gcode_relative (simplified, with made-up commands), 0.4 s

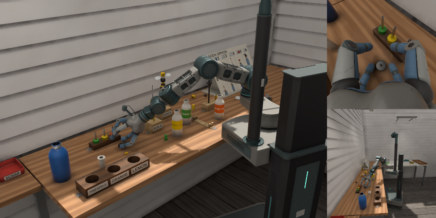R 360 646 48, 27 72 -64, 50 -68 -54, 70, tips 0 -44 158, 44 0 157, 0 45 157, -44 0 157. Base. Camera -1090 977 859, 85 -34 -41, -38 -92 -3

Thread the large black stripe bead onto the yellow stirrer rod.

G91 G1 X-0.2 Y-0.2 Z-9.9 A0.0 B0.0 C0.0 S61.1
M100 (thumb) 0.0 5.0 0.0
M100 (index) -5.1 0.0 0.1
M100 (middle) 0.0 -4.7 0.1
M100 (ring) 7.6 0.0 1.4
